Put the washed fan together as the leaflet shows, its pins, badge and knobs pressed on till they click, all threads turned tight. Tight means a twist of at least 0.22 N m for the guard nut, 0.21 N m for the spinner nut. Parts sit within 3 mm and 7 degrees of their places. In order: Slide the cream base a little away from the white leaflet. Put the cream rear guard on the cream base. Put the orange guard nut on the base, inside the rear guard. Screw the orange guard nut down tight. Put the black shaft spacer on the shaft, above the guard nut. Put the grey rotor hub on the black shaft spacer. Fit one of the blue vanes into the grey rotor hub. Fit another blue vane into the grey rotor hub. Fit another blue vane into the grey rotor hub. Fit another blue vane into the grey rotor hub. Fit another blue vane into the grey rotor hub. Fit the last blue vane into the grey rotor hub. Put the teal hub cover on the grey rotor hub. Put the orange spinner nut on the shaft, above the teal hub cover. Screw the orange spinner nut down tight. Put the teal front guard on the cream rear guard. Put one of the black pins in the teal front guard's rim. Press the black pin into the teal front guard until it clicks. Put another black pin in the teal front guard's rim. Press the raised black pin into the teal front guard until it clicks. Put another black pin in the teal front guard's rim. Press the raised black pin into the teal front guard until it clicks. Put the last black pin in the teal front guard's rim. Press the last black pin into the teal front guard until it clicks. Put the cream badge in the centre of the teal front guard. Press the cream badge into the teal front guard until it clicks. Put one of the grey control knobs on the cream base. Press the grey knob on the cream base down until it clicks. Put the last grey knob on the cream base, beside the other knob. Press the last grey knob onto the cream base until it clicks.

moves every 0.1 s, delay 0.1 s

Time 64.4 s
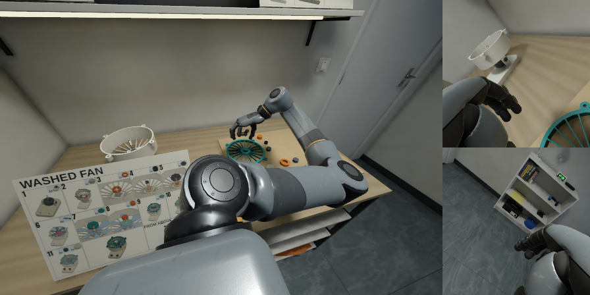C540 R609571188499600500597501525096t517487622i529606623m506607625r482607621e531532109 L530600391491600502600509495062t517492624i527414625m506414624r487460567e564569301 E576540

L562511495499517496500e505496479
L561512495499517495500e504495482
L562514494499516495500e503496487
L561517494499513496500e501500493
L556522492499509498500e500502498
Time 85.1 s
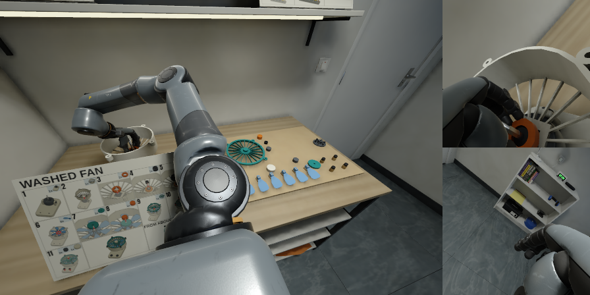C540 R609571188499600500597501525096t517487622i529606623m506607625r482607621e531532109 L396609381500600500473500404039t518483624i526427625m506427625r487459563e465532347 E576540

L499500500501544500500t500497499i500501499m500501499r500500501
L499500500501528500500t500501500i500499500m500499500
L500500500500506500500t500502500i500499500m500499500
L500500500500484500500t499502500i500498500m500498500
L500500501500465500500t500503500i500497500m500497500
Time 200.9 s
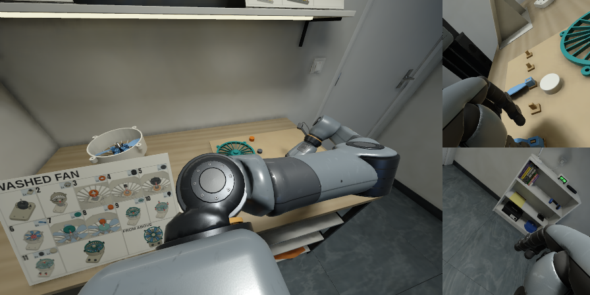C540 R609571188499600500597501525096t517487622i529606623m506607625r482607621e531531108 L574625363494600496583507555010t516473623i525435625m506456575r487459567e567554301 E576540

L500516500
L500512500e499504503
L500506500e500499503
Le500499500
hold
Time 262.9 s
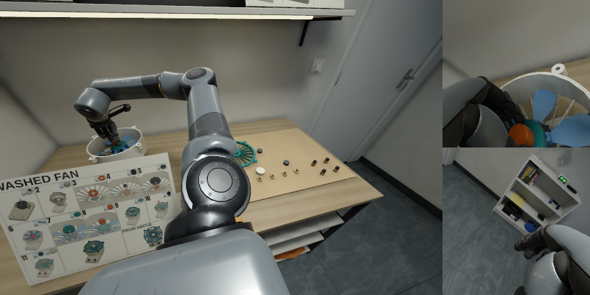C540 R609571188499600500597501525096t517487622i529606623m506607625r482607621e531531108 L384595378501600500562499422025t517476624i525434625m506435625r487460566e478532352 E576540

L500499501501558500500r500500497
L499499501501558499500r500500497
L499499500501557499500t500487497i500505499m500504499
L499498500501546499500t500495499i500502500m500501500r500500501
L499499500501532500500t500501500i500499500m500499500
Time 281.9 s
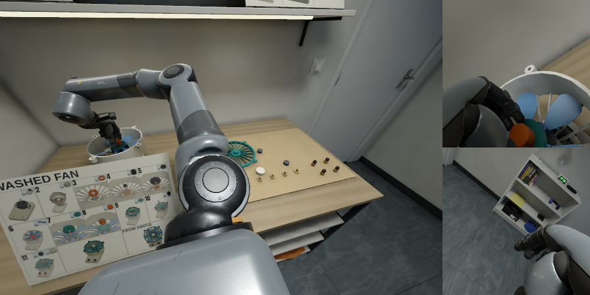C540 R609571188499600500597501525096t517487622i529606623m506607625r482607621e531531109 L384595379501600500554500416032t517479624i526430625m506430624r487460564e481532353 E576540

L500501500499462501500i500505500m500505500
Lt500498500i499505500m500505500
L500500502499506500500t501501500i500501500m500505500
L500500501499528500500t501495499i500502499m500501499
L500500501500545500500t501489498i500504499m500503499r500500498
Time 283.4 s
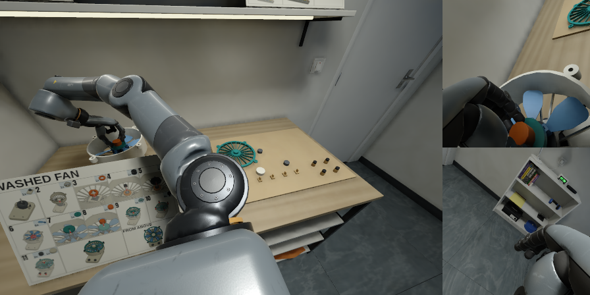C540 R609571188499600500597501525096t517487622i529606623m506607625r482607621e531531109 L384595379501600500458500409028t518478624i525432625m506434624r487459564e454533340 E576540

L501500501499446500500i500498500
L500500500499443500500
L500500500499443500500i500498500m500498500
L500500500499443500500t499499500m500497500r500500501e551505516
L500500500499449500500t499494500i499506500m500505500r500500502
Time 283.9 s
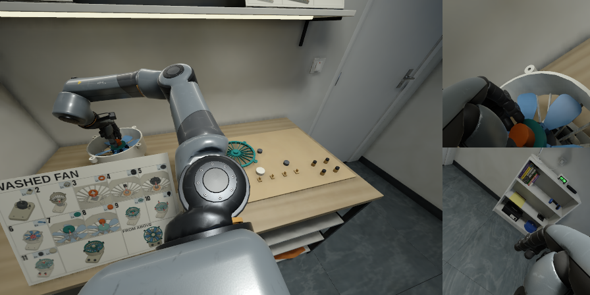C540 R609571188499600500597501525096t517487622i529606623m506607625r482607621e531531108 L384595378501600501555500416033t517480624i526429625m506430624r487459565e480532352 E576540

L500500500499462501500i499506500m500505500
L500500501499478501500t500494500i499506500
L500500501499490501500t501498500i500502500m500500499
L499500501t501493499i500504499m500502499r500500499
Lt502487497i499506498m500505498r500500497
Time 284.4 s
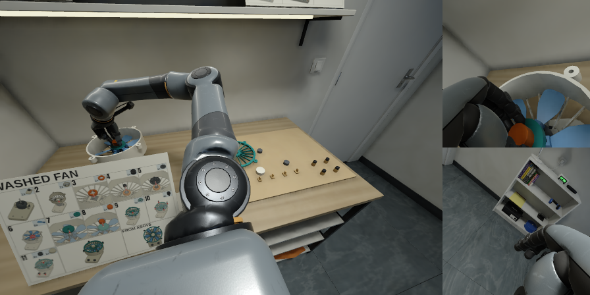C540 R609571188499600500597501525096t517487622i529606623m506607625r482607621e531531108 L384595378500600501588501452027t516477624i525434625m506434624r487459566e489533354 E576540

Lt502483495i499508497m500506498
L500500501500506500500t502484496r500500497
L500500501500516499500t502484496i499508498m500506499r500500497
L500499500500531499500
L500499500500546500500r500500497
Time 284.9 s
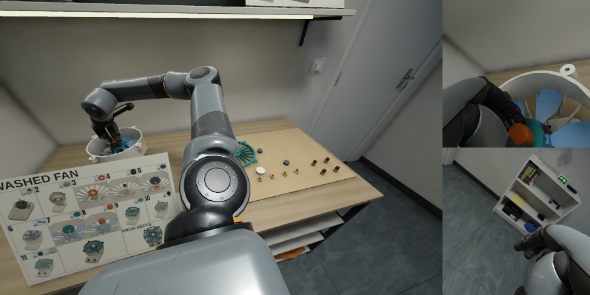C540 R609571188499600500597501525096t517487622i529606623m506607625r482607621e531531108 L384595379500600500579500438024t516475624i525435625m506436624r487459562e484532353 E576540

L500500500501555500500
L500499500501558499500m500505498r500499497
L500499500501558499500
L499499500501558499500
L499499499501551499500t500492498i500504499m500502499
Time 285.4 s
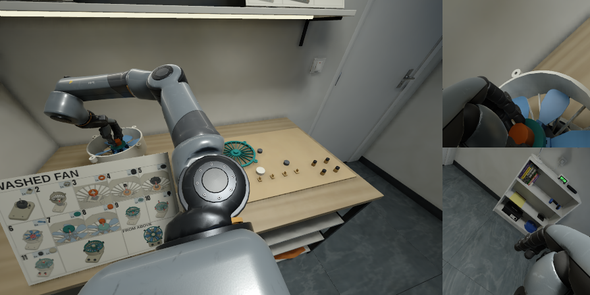C540 R609571188499600500597501525096t517487622i529606623m506607625r482607621e531531109 L384595379500600499490499400024t517476624i525435625m506436624r487458558e458532343 E576540

L499499499501538500500t499500500i500499500m500500501r500501501
Lt499501500m500499500
L500499500500494500500t500502500i500499500m500498500
L501499500500472499500t500502500i500499500m500497500
L501500500500455500500t500503500i500498500m500497500
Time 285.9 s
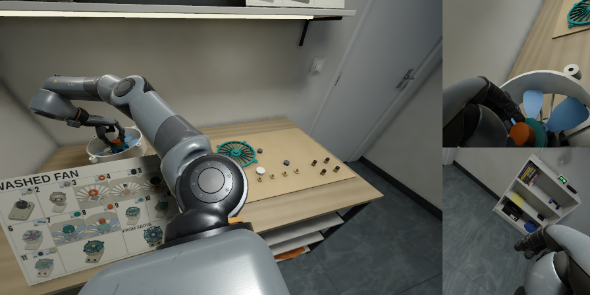C540 R609571188499600500597501525096t517487622i529606623m506607625r482607621e531531108 L384595379500600500458500409028t517478624i525432625m506434624r487459559e454533340 E576540

L501500500499446500500t500503500i500497500m500496500
L501500500499444500500t500501500i500496500m500496500r500500503
L500500500499443500500t500499500r500500505e553501521
L500500500499443500500m500498500r500500506
L499501500499450500500t500493500i499507500m500505500r500500505
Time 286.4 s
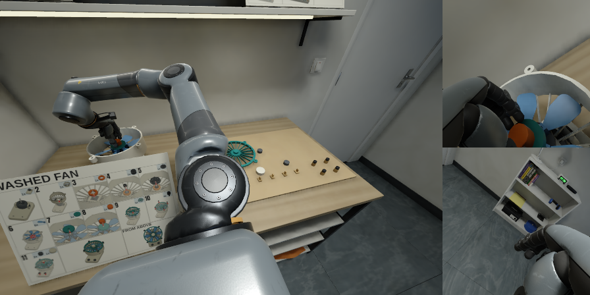C540 R609571188499600500597501525096t517487622i529606623m506607625r482607621e531531109 L384595378501600500554500416035t517480624i526428625m506429625r487459563e480532353 E576540

L500501501499462501500i499507500m500505500
Lt500494500i499507500m500505500
L500500501499506501500t500500499i500503500m500505500
L500500501500528500500t501495499i500504499m500502499
L500500501500545499500t501489498i499506498m500503498r500500498
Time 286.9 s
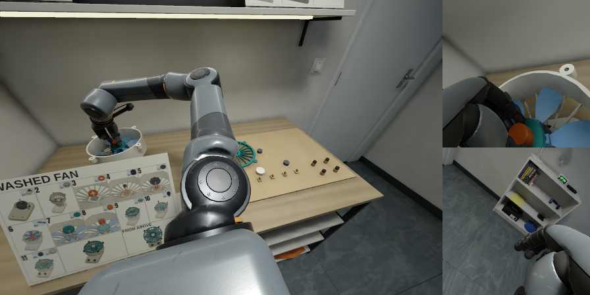C540 R609571188499600500597501525096t517487622i529606623m506607625r482607621e531531108 L384595378500600500579500438026t517477624i525434626m506434625r487459566e484533353 E576540

L500499500501555500500t501484496i499508497m500505497r500500497
L499499500501558500500t500484496m500506498
L498498500501559500500t500484496r500500497
L498498500501558499500r500500497
L498498500501551499500t500492498i500503499m500503499r500500499
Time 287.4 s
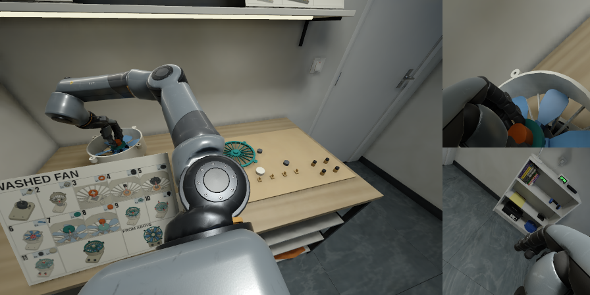C540 R609571188499600500597501525096t517487622i529606623m506607625r482607621e531531109 L384596379500600499490499400023t518475624i525436624m506435624r487459563e458532343 E576540

L498498500501539500500t499500500i500501500m500499500r500500502
L499498500501518500500t499501500i500499500
L499498500501494500500t499502500i500499500m500498500
L500499501500473500500t499502500i500499500m500498500
L500499501499456500500t500502500i500499500m500497500
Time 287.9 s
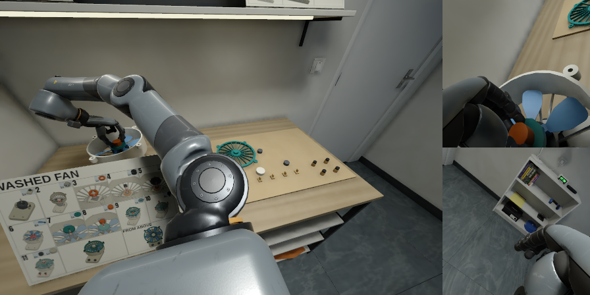C540 R609571188499600500597501525096t517487622i529606623m506607625r482607621e531531108 L384596378501600500458500409028t518478624i525433625m506433624r487459564e454533340 E576540

L500500500499446500500t500503500i500498500m500497500
L500500500499443500500i500498499
L500500500499442500500t500501500i500497500m500498500
L501500500499443500500t499499500i500497500r500500502e552506517
L501500500499450501500t499493499i500504500m500504500r500500503
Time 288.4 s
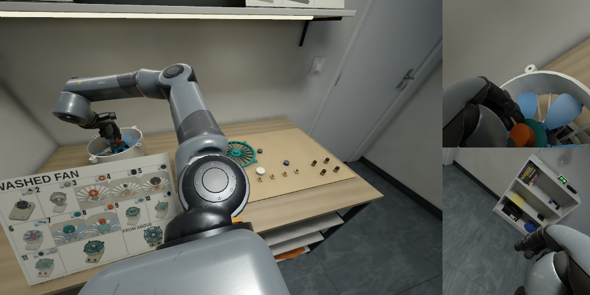C540 R609571188499600500597501525096t517487622i529606623m506607625r482607621e531531108 L384595379501600501555500416034t518480624i526430625m506430624r487459564e480532352 E576540

L500501500499462501500t499493500
L500501501499483501500t500494500m500505500
L499500501499507500500t500501500i500499500m500505500
L499500501499528500500t501496499i500501500m500501500
L500501501500545500500t501490498i500504499m500503499r500500498
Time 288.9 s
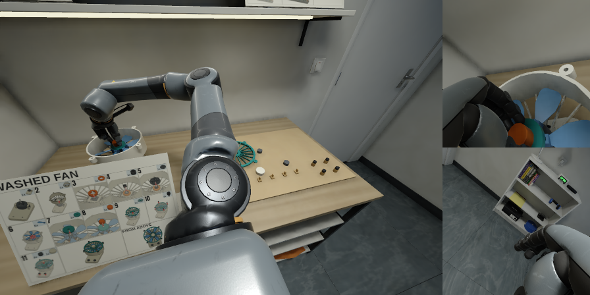C540 R609571188499600500597501525096t517487622i529606623m506607625r482607621e531531108 L384595378500600500579500438027t517477624i525433625m506435625r487459567e484532353 E576540

L500500500501555500500t501484496i499507498m500504497r500500497
L500500500501558499500t500484496m500505497
L499499500501559499500t500484496i499507498m500506498r500500497
L499499500502559499500r500500497
L499498500502551500500t500492498i500503499m500503499r500500499
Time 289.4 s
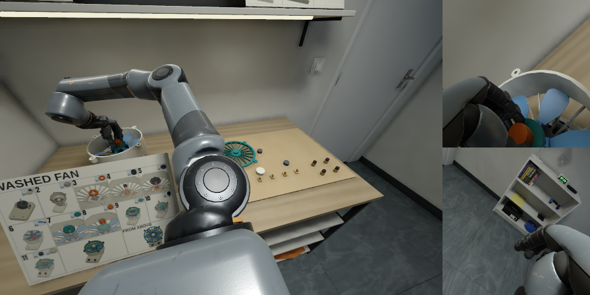C540 R609571188499600500597501525096t517487622i529606623m506607625r482607621e531531109 L384596378500600499490499400024t517475624i525434624m506435624r487459563e458532343 E576540

L499498500501539500500t500499500i500499500m500499500r500500502
Lt500501500
L500499500500495500500t499502500i500499500m500498500
L500499500500472500500t499502500i500499500m500497500
L501499501499455500500t500502500i500498500
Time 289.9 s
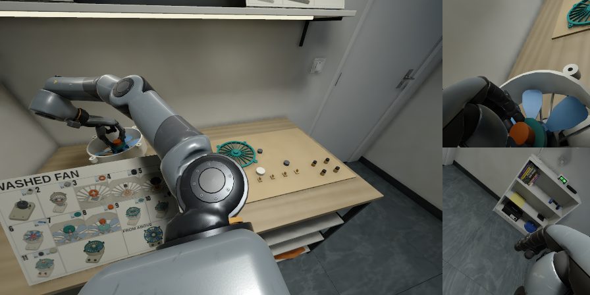C540 R609571188499600500597501525096t517487622i529606623m506607625r482607621e531531108 L384596379500600500458500409028t517477624i525432624m506434624r487459564e454533340 E576540

L501500501499446500500
L501501500499444500500
L500500500499442500500
L500500500499442500500i500499500m500498500e551507517
L500500500499450501500t499493500i500504500m500505500r500500502
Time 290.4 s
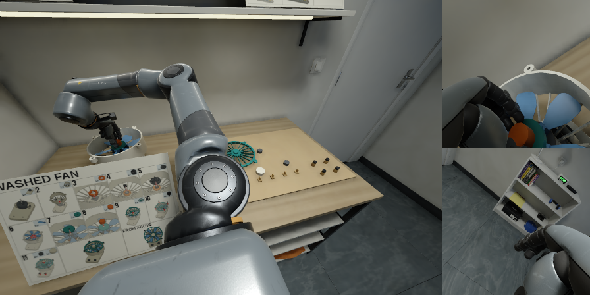C540 R609571188499600500597501525096t517487622i529606623m506607625r482607621e531531108 L384595379501600500555500416032t518479624i526430624m506431624r487459564e481532352 E576540

L500501500499463501500m500504500
L500500501499477501500i500504500m500505500
L499500501499490500500t501498500i500499500m500501500
Lt502492498i500502499m500503499
L500500501t502487497i500505499m500505498r500500497
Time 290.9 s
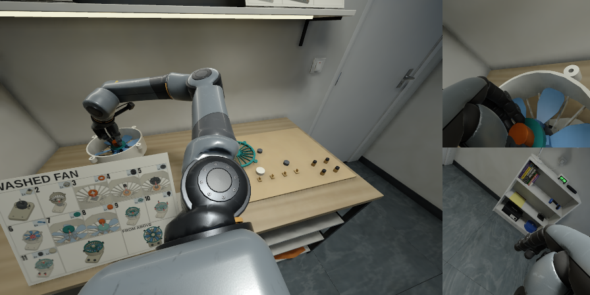C540 R609571188499600500597501525096t517487622i529606623m506607625r482607621e531531108 L384595378500600501588500452027t516477624i525432625m506434625r487459566e488534354 E576540

Lt502483495i499507498m500506497
L500500502500506500500t502484496r500500497
L500500502500516500500t502484496i499507498m500506498r500500497
L500499501500531500500
L500499501501546500500r500500497
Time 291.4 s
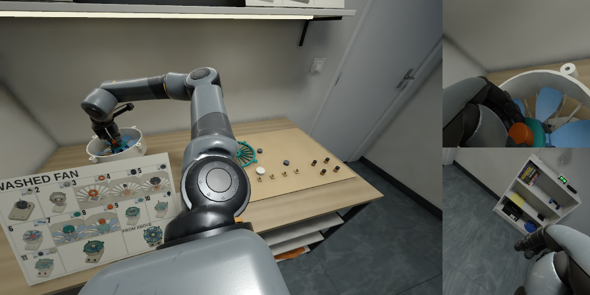C540 R609571188499600500597501525096t517487622i529606623m506607625r482607621e531531109 L384595378500600500579500439024t516475624i525434624m506435624r487459562e484532353 E576540

L500499501501555499500r500500497
L500499501501558499500
L500499501501558500500r500499497
L500499501501558499500
L500499500501551499500t500492498i500503499m500502499r500500499
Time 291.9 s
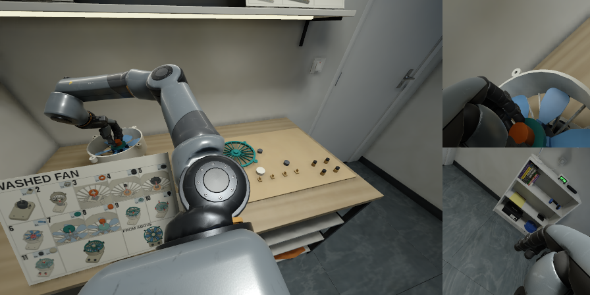C540 R609571188499600500597501525096t517487622i529606623m506607625r482607621e531531109 L384596379500600499490499401024t517475624i525434624m506436624r487459558e458532343 E576540

L500499500501538499500t499500500i500501500m500499500r500501502
Lt499501500i500499500r500501502
L501499499500494500500t499502500i500499500m500498500
L501499500500472500500t499502500i500498500m500498500
L501499501500455500500t500502500i500497500m500497500
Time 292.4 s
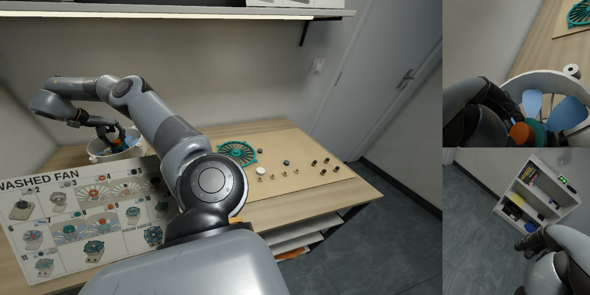C540 R609571188499600500597501525096t517487622i529606623m506607625r482607621e531531109 L384596379501600500458500409028t517477624i525432624m506434624r487459559e454533340 E576540

L501500500499446500500t500503500i500498500m500497500
L500500500499443500500
L500500500499443500500t500501500i500501500
L500500500499442500500t500499500i500499500m500498500r500500503e552505517
L500500500499449501500m500498500r500500505
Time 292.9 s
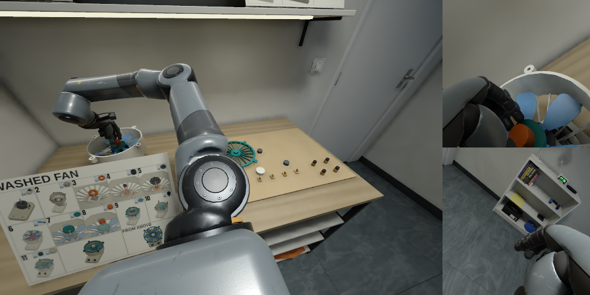C540 R609571188499600500597501525096t517487622i529606623m506607625r482607621e531531108 L384595379502600501554500416033t517480624i526430624m506431624r487459559e480531352 E576540

L499500500499462501500r500501506
L500500500499477501500m500499500
L499500500499490501500t500499499r500500503
hold
Lt500499500
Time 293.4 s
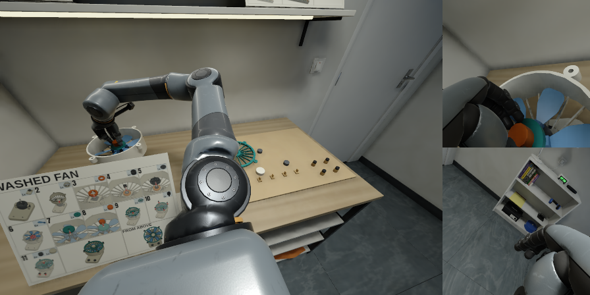C540 R609571188499600500597501525096t517487622i529606623m506607625r482607621e531531108 L384595378500600501588500452034t517479624i526429624m506429624r487460566e489534354 E576540

hold
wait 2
L500501500t500494500i500504500m500504500
Lt500499500
Li500504500m500504500
L500500500i500504500m500504500
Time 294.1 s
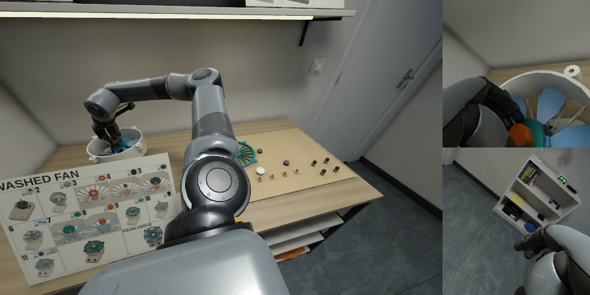C540 R609571188499600500597501525096t517487622i529606623m506607625r482607621e531531109 L384596379500600501588500452029t517478624i525432624m506432624r487460566e489534354 E576540

Li500504500m500504500
Li500504500m500504500
Lt500497499i500499500m500499500
Lt501487498i500503499m500503499r500500499
Lt502478494i499508497m500508496r500500497
Lt503473492i499512496m500512495
L499499500500504500500t503475492i499512496r500500497
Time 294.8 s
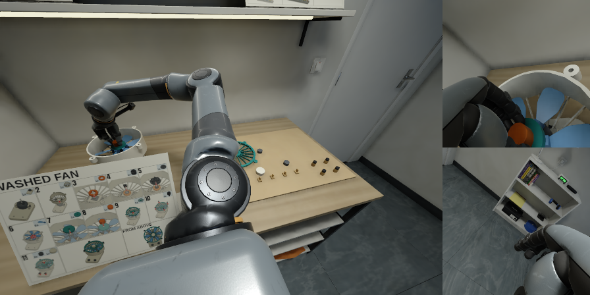C540 R609571188499600500597501525096t517487622i529606623m506607625r482607621e531531108 L384596378500600501588500452023t516475623i525436624m506435624r487460564e489534354 E576540

L499499501500511500500t503475492i499512496m500513495r500500497
L500499501500521500500r500500497
L500499500500531499500i499512497m500512496r500500497
L500499501501533499500t501475492r500500497
L500499501501527500500
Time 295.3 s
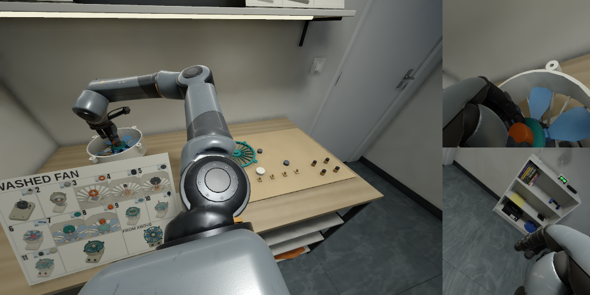C540 R609571188499600500597501525096t517487622i529606623m506607625r482607621e531531109 L384596379501600500561500421022t519475623i525436624m506437624r487460560e480532352 E576540

L500499500501517500500t499475492i499512496r500499498
hold
hold
Lt498475492m500510495r500499499
hold
L500499500500503500500
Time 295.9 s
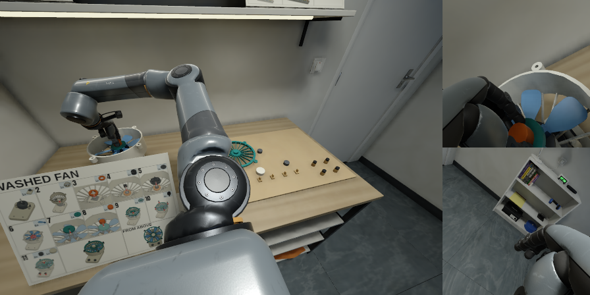C540 R609571188499600500597501525096t517487622i529606623m506607625r482607621e531531108 L384596378501600500549500413022t519475623i525436624m506437624r487458557e477531351 E576540

L500499501500508500500
L500499501500515500500
L500499500500522500500t497475492m500510496r500499499
L500499500501523500500
L499499500501519500500
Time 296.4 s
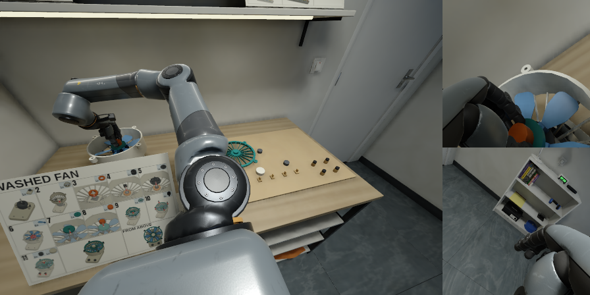C540 R609571188499600500597501525096t517487622i529606623m506607625r482607621e531531108 L384596378501600500523500403021t519475623i525436624m506437624r486457556e470531349 E576540

L499498500500512500500
L499499500500506500500t495475492
hold
hold
L499499500500506500500
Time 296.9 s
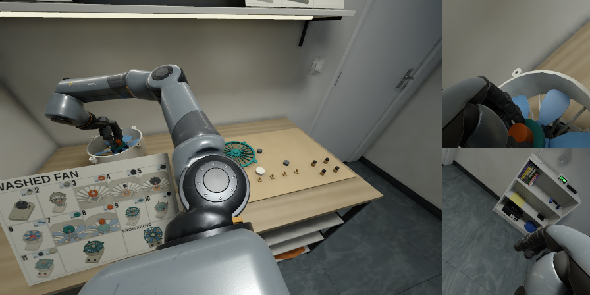C540 R609571188499600500597501525096t517487622i529606623m506607625r482607621e531531108 L384596378501600500513500401021t520475623i525436624m506437624r486457556e466531347 E576540

L499498500500512500500
L499498500500520500500t494475491
L499498500500525500500
L499499500501522500500
L499499500501516501500t493475491
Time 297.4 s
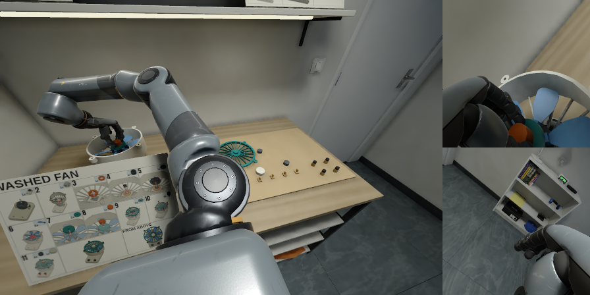C540 R609571188499600500597501525096t517487622i529606623m506607625r482607621e531531109 L384596378501600500482500402022t520474623i525436624m506437624r486457556e458532343 E576540

L499498500500509501500
L499499501500504500500t491476492
hold
hold
L500498500t499482495i500510497m500508497
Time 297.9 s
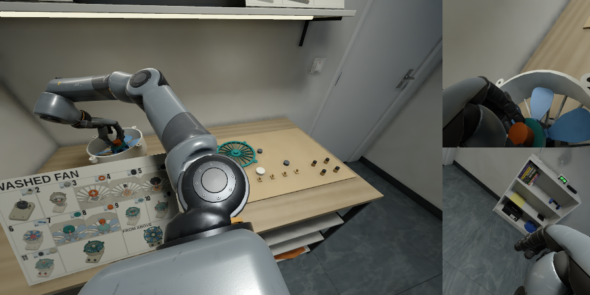C540 R609571188499600500597501525096t517487622i529606623m506607625r482607621e531531108 L384596379501600500475500403020t510474622i525435624m506438624r486457556e456532342 E576540

Lt505494499i500503499m500502499
Lt507501500i500499500m500499500
Lt506502500i500498500m500498500
Lt505502500i500498500m500497500
Lt502501500i500498500m500497500
Lt501503500i500496500m500493500r500501502
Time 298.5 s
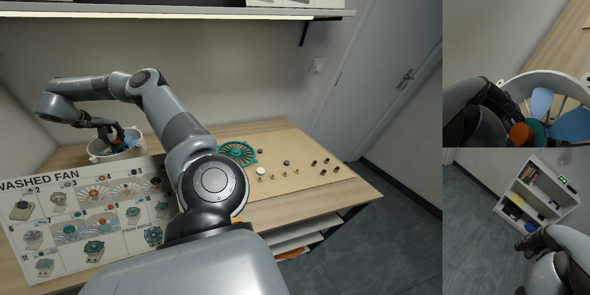C540 R609571188499600500597501525096t517487622i529606623m506607625r482607621e531531108 L384596378501600500474500403028t516478623i525432625m506434624r486457556e456532342 E576540

L500500500m500493500r500501505
Lm500496500r500501506
Lt500499500r500501505
L500499500r500501505
L500494500r500501504
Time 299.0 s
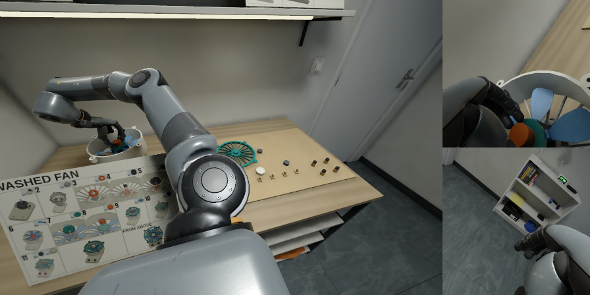C540 R609571188499600500597501525096t517487622i529606623m506607625r482607621e531531108 L384596378501600500474500403034t517479623i526429625m506428624r487459562e456532342 E576540

L500489500r500501503
L500487500
L500488500r500500501
L500493500
hold
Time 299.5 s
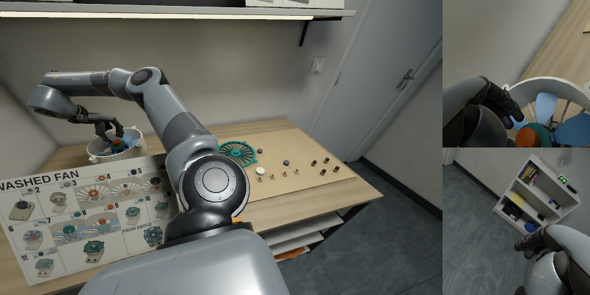C540 R609571188499600500597501525096t517487622i529606623m506607625r482607621e531531109 L384590379501600500474500403034t517479623i526429625m506428624r487460566e457531342 E576540

hold
L500500500i500499500
Lt500503501i500495501m500504498
Lt500514502i501484502m500516488
Lt500525501i502477501m500524472
Lt501528498i503473498m500522458
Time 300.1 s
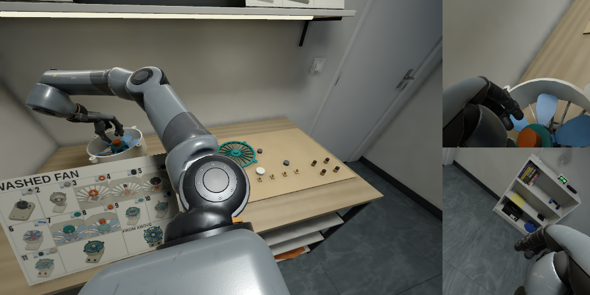C540 R609571188499600500597501525096t517487622i529606623m506607625r482607621e531531108 L384590379501600500474500403042t516487625i527418626m506439616r487460567e457531342 E576540

Lt501521497m500512468
hold
Lt500505499i500497499m500501494
Lm500500495
L501499500t500498501i500503501
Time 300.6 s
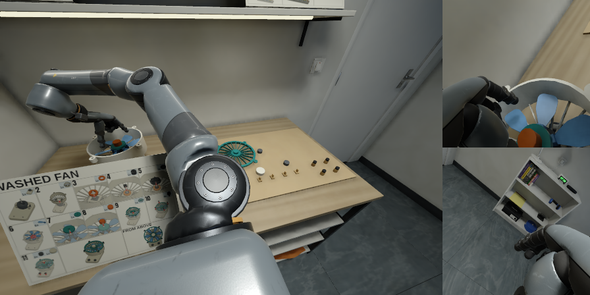C540 R609571188499600500597501525096t517487622i529606623m506607625r482607621e531531108 L384590379501600500474500403070t517513622i529395624m506457578r487460567e457531342 E576540

L507493500t500492502i499508501
L516486500t500487501i499511501
L532485502i499512499
L547489504t500490497i499511494
L557496507500502500500t500489491i499512488
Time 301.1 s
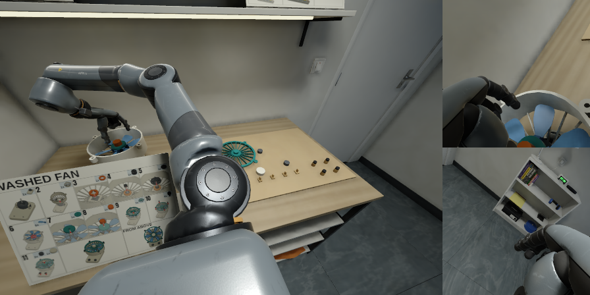C540 R609571188500600500597500525096t517487622i529606623m506607625r482607621e531531109 L394585379500600500475500403050t517500623i528409624m506456575r487460567e471530349 E576540

L562503509t500487485i499512486e560511518
L563508510499503499500t500489487i499510490
L563511510499504499500t500491492i500503495
L563513510500505499500t500497498i500502499
L562514510500505499500t500498499
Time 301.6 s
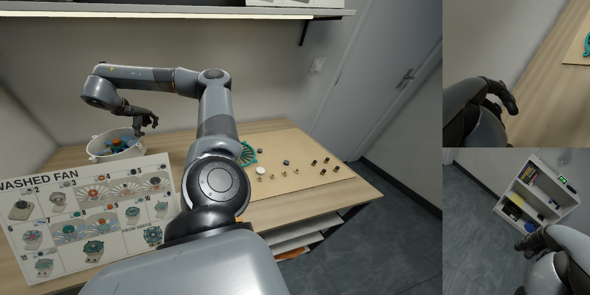C540 R609571188499600500597501525096t517487622i529606623m506607625r482607621e531531108 L427588384500600500470500405025t518482608i527424609m506456575r487460567e503536355 E576540

L561515510499505499500t500497499i500505499r500500499
L561517511499504500500t500498500i500502500r500501500
L561518511500504500500t500496500i500504499r500500499
L560518511500505499500t500491498i499508497m500500497r500500497
L560519510500505499500t500501500i500499500m500500501r500500501
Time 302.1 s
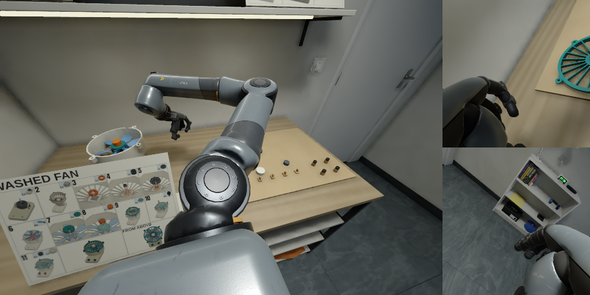C540 R609571188499600500597501525096t517487622i529606623m506607625r482607621e531531108 L460597390500600500462500408020t518479608i526429608m506456574r487460566e531539346 E576540

L559520510500504500500t500503500i500497501m500500501
L559520511500504500500t500505501r500500502
L559521511500504500500
L559523511500504500500e527503472
L557524511500503500500e523502473
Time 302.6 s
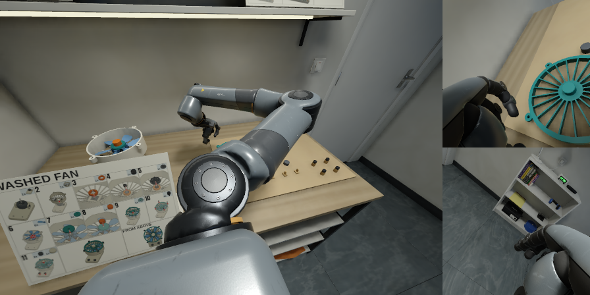C540 R609571188499600500597501525096t517487622i529606623m506607625r482607621e531531109 L492608396500600500455500411021t517480607i526428609m506456575r487460567e550542331 E576540

L553524510500502500500
L547523508
L534520506
L521516504
L509509502
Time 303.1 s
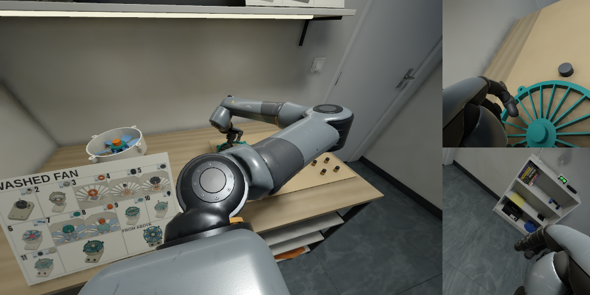C540 R609571188499600500597501525096t517487622i529606623m506607625r482607621e531531109 L516620401500600500453500412021t517480607i526428609m506456575r487460567e558546322 E576540

L502503501
hold
hold
L500506500
L500512499
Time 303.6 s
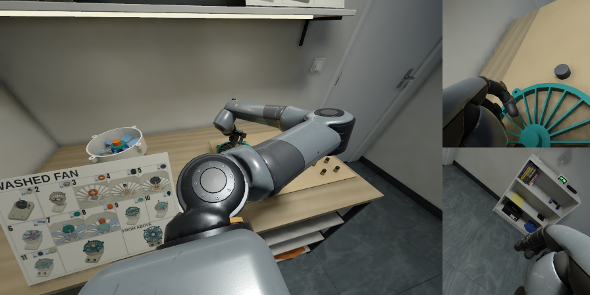C540 R609570188499600500597501525096t517487622i529606623m506607625r482607621e531531109 L518623401500600500453500412021t517480607i526428609m506456575r487460567e558547322 E576540

L499517499
L499519500e498508504
L500516500e498505504
L500511500
L500506500
